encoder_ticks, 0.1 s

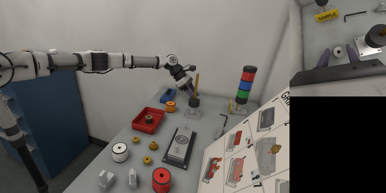R joints -49 82 90 45 63 55 54, 972 215 50, 53 -41 -74, -61 -79 0, 50. Torso joints 629. Base. Camera 594 -459 409, 14 89 -44, 99 -17 -2
1486,2976,3073,2562,2764,2671,2658,50,629,0,0,2048

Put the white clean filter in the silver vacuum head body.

1498,2959,3072,2538,2765,2662,2678,50,629,0,0,2048
